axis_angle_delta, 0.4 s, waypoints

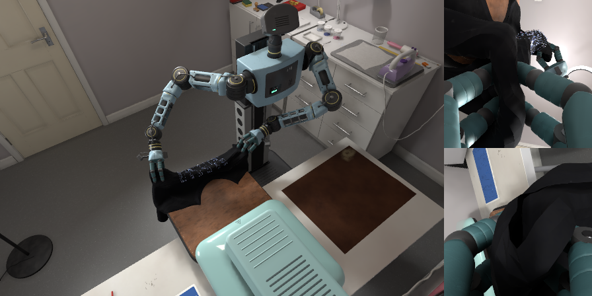R 130 -728 919, 77 -35 -53, -48 23 -85, 1, tips 18 -5 132, 19 12 132, -19 10 132, -19 -6 132. L 186 -299 902, 5 -98 -19, 2 -19 98, 0, tips 18 0 128, 19 -16 129, -19 -18 130, -19 0 128. Camera 995 -825 1991, -59 31 -74, 53 85 -7

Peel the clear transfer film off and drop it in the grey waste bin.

right position: -1.7 0.0 -1.9; rotation: -0.03 0.27 0.96 0.6; gripper: 0.0; thumb: 0.0 2.6 -1.7; index: 0.0 -3.7 -2.4; middle: 0.0 -3.6 -2.5; ring: 0.0 3.5 -2.6
left position: -2.0 0.1 -2.0; rotation: -0.39 -0.12 0.91 0.4; gripper: 0.0; thumb: 0.0 -1.5 -0.9; index: 0.0 2.8 -1.5; middle: 0.0 2.9 -1.6; ring: 0.0 -2.5 -1.8
